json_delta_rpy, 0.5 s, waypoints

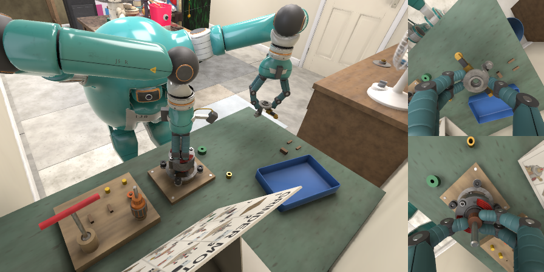R 475 -55 103, 1 1 -100, 85 -52 0, 13, tips 0 -19 129, 12 12 131, -12 11 131. L 462 248 158, 0 -1 -100, 57 82 -1, 35, tips 0 27 146, 12 -24 146, -12 -26 147. Base. Camera 854 -263 526, -62 45 -65, 54 84 7

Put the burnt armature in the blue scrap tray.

{"right": {"position": {"x": -0.4, "y": -0.2, "z": 57.7}, "rotation": {"roll": 0.0, "pitch": 0.1, "yaw": 0.0}, "grip": 0.00, "thumb": {"thumb_x": 0.0, "thumb_y": 12.7, "thumb_z": -6.3}, "index": {"index_x": 0.0, "index_y": -12.3, "index_z": -6.6}, "middle": {"middle_x": 0.0, "middle_y": -11.4, "middle_z": -6.7}}, "left": {"position": {"x": -0.1, "y": 0.0, "z": 0.4}, "grip": 0.16, "thumb": {"thumb_x": 0.0, "thumb_y": -10.6, "thumb_z": -2.6}, "index": {"index_x": 0.0, "index_y": 9.4, "index_z": -2.6}, "middle": {"middle_x": 0.0, "middle_y": 8.4, "middle_z": -2.0}}, "base": {"forward": 0.1, "left": 0.0, "turn_left": 0.0}}
